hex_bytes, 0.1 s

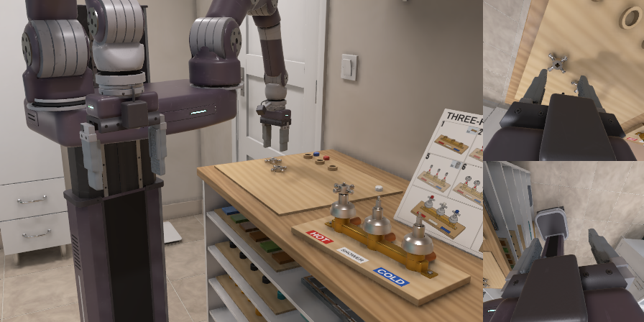R -175 231 709, 0 100 0, -77 0 -64, 94. L 109 417 1564, 0 100 -2, 70 -1 -72, 62. Base. Camera 491, 0 29 96, 100 1 0

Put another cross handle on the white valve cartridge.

7FF8048008008008000008247C480E8018027E6564800800800
